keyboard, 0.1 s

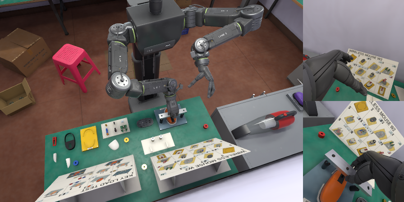R 136 924 451, -1 100 0, 31 1 -95, 22, tips 14 20 106, 18 55 107, 3 55 107, -8 34 56, -17 33 50. L 224 657 436, -42 66 -62, -81 5 59, 81, tips 13 10 103, 18 -89 104, 3 -89 105, -11 -90 102, -24 -88 86. Base. Camera 1028, 0 87 50, 100 0 0

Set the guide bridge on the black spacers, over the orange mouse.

R> f2 x15
